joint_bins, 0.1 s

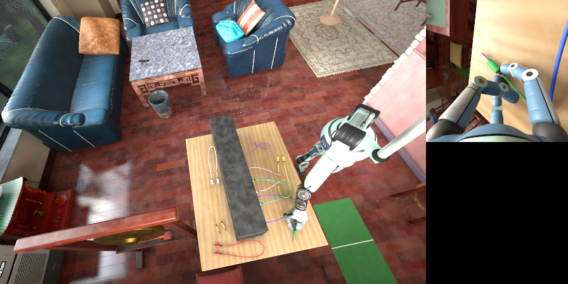R joints -29 53 84 -99 -20 -108, 563 433 21, 29 58 -76, -35 -67 -65, 24, tips 0 28 103, 14 8 147, -14 8 147. Torso joints 304. Base. Camera 942 456 1254, -6 -51 -86, -96 27 -9

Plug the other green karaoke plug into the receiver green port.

128 128 128 128 128 128 43 128 128 128 128 128 128 128 128 128 128 128 128 128
